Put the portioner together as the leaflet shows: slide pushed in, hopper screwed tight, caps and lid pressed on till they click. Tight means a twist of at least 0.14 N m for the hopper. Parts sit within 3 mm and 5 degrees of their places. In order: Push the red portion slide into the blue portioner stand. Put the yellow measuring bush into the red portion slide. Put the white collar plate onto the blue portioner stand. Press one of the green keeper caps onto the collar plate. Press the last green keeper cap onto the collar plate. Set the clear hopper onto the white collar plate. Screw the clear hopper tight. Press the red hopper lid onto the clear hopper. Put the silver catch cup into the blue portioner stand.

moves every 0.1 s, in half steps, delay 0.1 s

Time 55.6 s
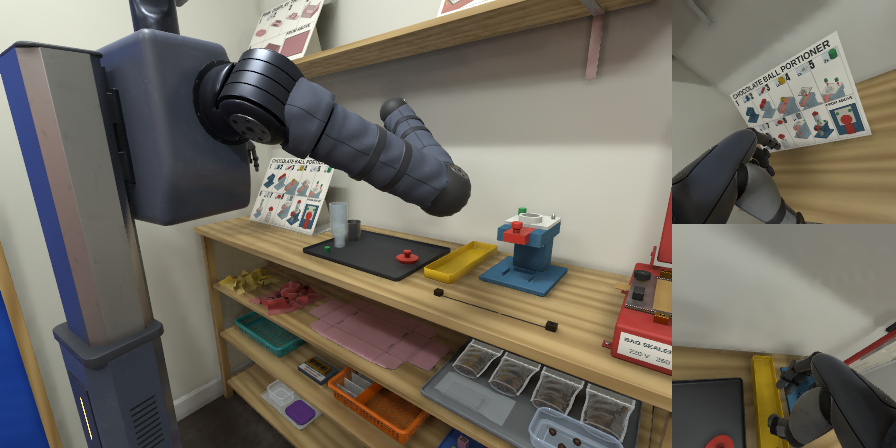C514 R564537471501600501599499514032t515523624i523570625m506571625r490540566l478539559e549526394 L429526538500600501468501405072t515512623i515395623m506456574r490460566l479461560e344504512

R399506531499508502500e524396547
R395508534499508502500e507408563
R394510536500508504500e489426574
R397514535501508503500e474444581
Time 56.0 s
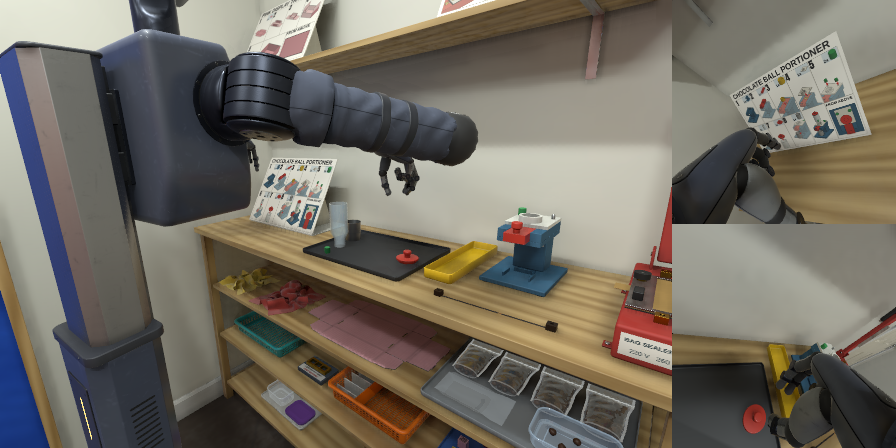C514 R542539478501600500600499508032t515523624i523570625m506571625r490540566l478539559e555505404 L429526538500600501468501405072t515512623i515395623m506456574r490460566l479461560e344504512

R398520533499506502500e463458585
R398526533499506502500e458464582
R400536532499506502500e448464583
R403544532500506500500e440468581
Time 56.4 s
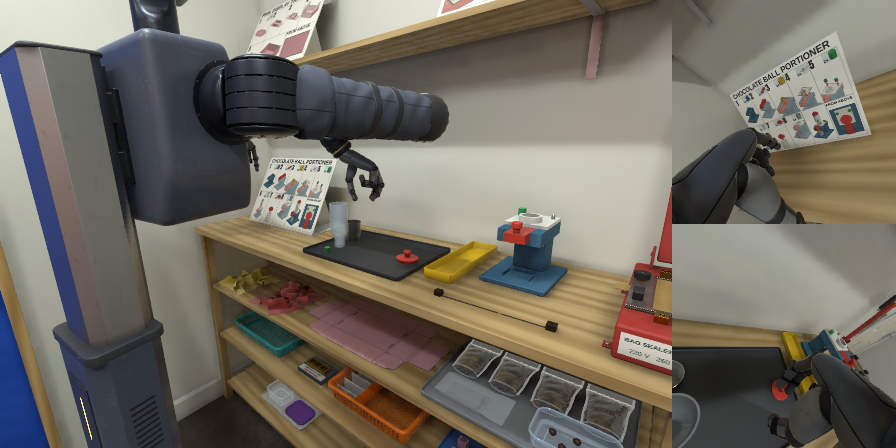C514 R519544485501600500600499503032t515523624i523570625m506571625r490540566l478539559e547495422 L429526538500600501468501405072t515512623i515395623m506456574r490460566l479461560e344504512

R410554531500506500500e437472575
R419566527501506503500e435498565
R434572521501504503500e444526549
R451572514500504500500
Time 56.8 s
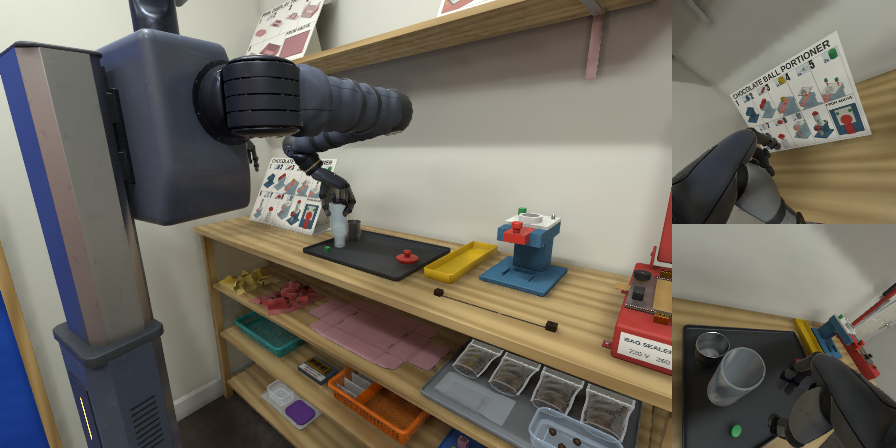C514 R501557492500600500600500498032t515523624i523570625m506571625r490540566l478539559e534490438 L429526538500600501468501405072t515512623i515395623m506456574r490460566l479461560e344504512

R467564510
R480550507502502501500
R489534503
R496514500
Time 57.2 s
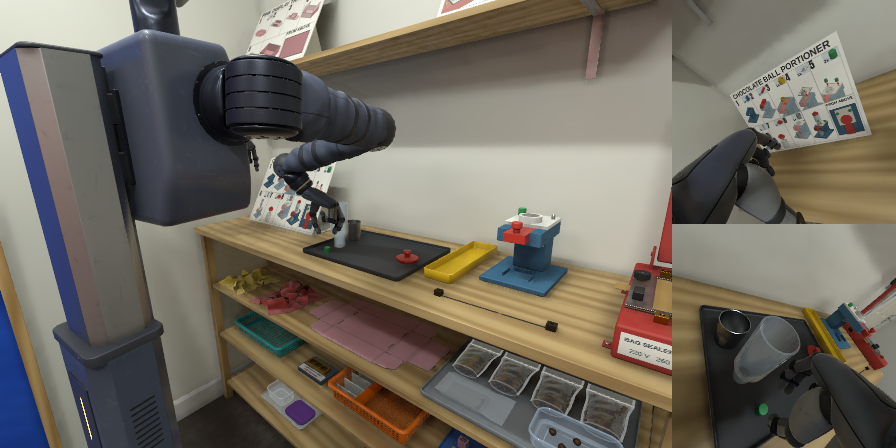C514 R494570494501600500600499496032t515523624i523570625m506571625r490540566l478539559e526499444 L429526538500600501468501405072t515512623i515395623m506456574r490460566l479461560e344504512

hold
hold
hold
hold
R501516498
